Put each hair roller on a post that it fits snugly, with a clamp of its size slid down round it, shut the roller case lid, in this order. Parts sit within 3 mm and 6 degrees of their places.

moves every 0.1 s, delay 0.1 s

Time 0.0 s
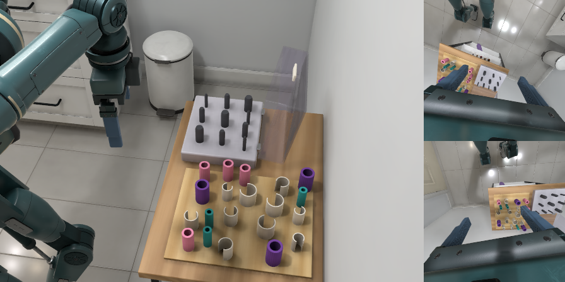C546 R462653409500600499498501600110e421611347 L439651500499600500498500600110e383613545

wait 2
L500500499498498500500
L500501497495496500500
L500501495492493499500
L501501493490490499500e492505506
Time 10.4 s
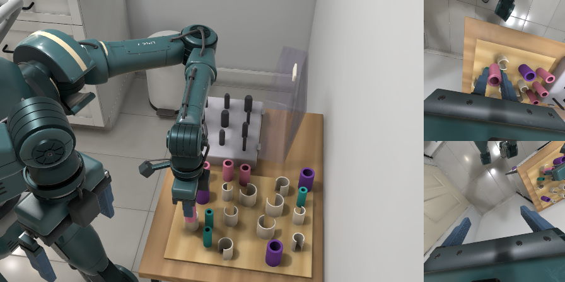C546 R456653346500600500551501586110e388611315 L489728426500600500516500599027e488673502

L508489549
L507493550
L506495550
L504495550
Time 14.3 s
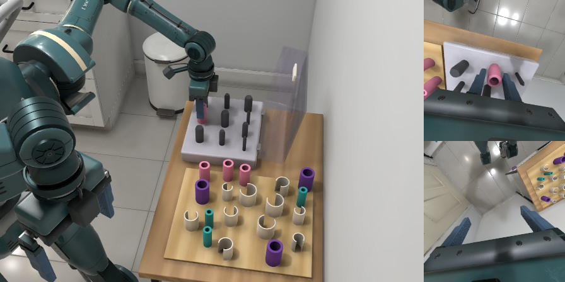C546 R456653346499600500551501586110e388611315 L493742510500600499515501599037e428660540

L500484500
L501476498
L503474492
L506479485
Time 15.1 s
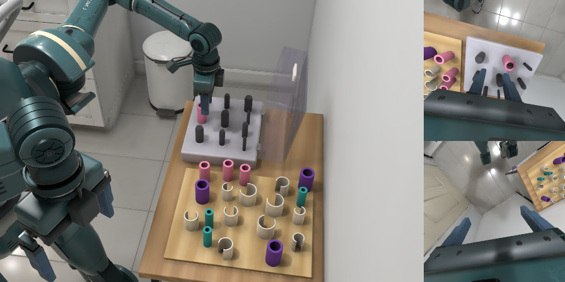C546 R456653346500600500551501586110e388611315 L499730496500600500515500599040e440661538

L517511454
L517511455
L517511457
L515512461500500500500
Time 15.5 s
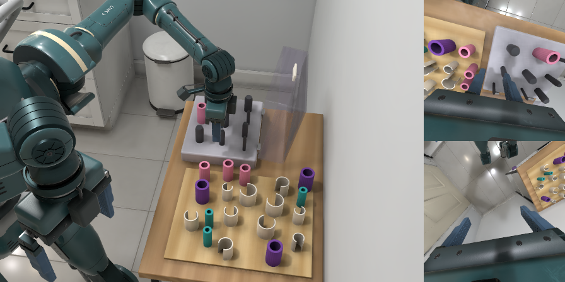C546 R456653346500600500551501586110e388611315 L506735476500600500515500599040e459665531

L511512470
L508510479
L504507489
L501504496
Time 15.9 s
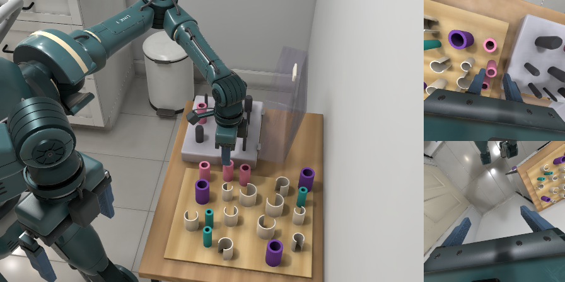C546 R456653346500600500551501586110e388611315 L510740464500600500515500599040e469668524

L500502500
hold
hold
hold
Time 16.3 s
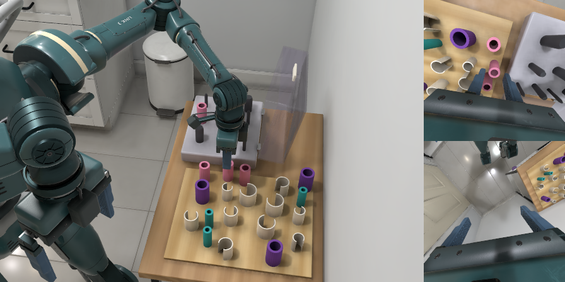C546 R456653346500600500551501586110e388611315 L511741464500600500515500599040e469668524

L500508500
L501516500
L501519501
L500519500500500500480
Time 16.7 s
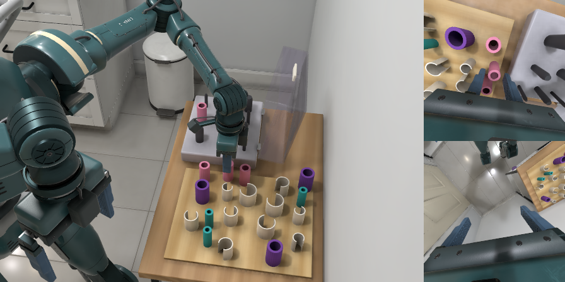C546 R456653346499600500551501586110e388611315 L511746464500600500515500599040e470669524

L500513500
L500506500
hold
hold
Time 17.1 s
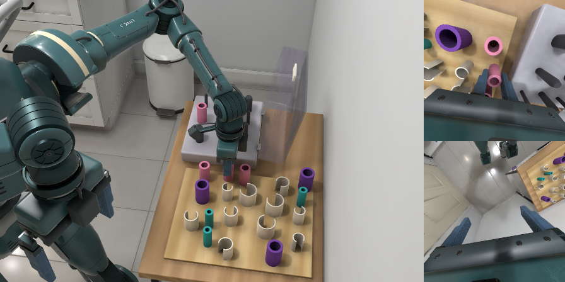C546 R456653346500600500551501586110e388611315 L511750464500600500515500599027e470670523

hold
L500499500500500500490
L500495501
L500483502
L500471505
L500462512
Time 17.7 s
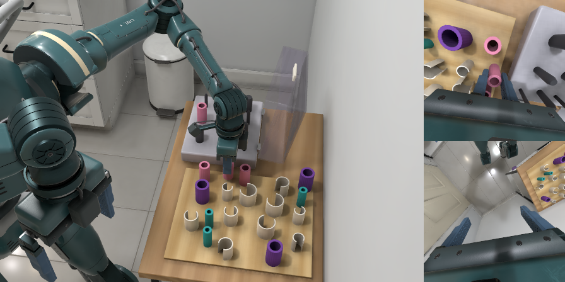C546 R456653346499600500551501586110e388611315 L511745465500600500515500599027e468668525

L500458519
L499461528
L499468535
L500476541e473497515
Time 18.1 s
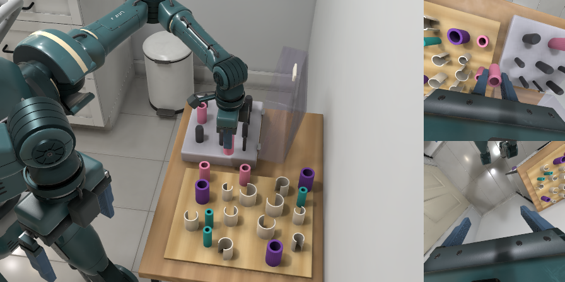C546 R456653346499600500551501586110e388611315 L511728474500600499515500599027e458664531

L500483546e472500514
L500488549e472500512
L500492550
L500495550
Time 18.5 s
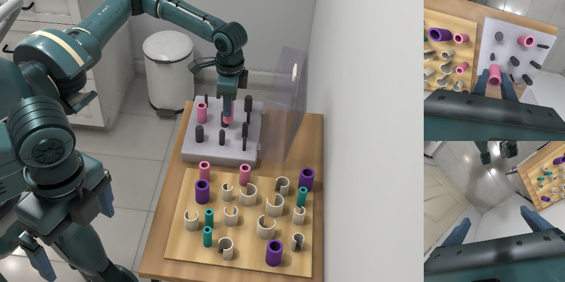C546 R456653346500600500551501586110e388610315 L511720495500600499515501599027e446664536

L500496550
L500499547
L500502543
L500505532
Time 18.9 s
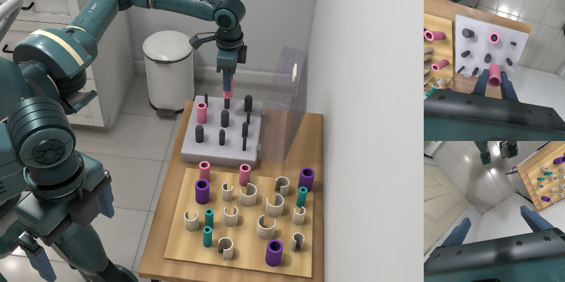C546 R456653346500600500551501586110e388611315 L511719516500600500515500599027e438663538

L500508521
L500507511
L500505504
L500503500
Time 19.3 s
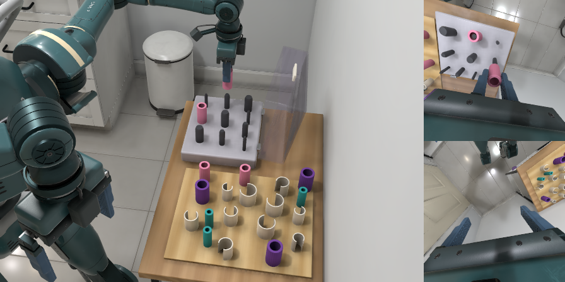C546 R456653346500600500551501586110e388611315 L511722525500600500515500599027e437662539

L500502499
hold
L500501500
hold
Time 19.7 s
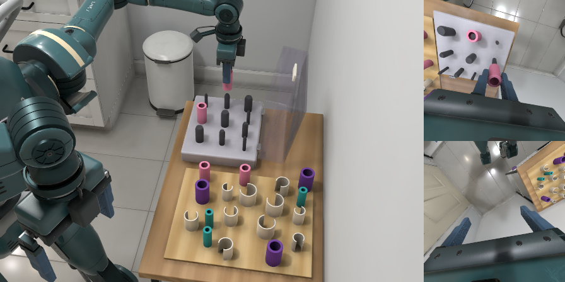C546 R456653346500600500551501586110e388611315 L511723524501600500515500599027e437662539

hold
L500507500
L500514501e501503500
L500517501e501504500
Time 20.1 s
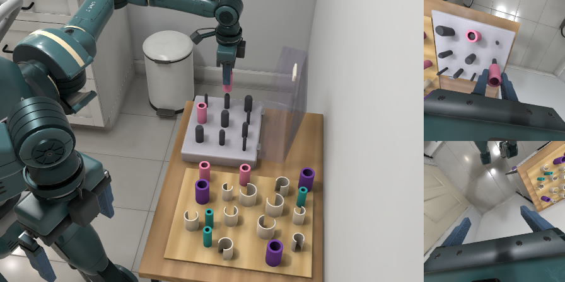C546 R456653346500600500551501586110e388611315 L511726525500600500515500599027e437663539

L500518500
L500520500
L500523500
L500523500
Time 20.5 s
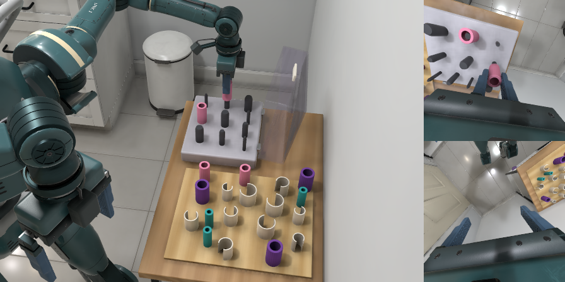C546 R456653346500600500551501586110e388611315 L511735525500600500515500599027e438663538

L500520500499500500510
L500513500499500500509
L500507500
hold
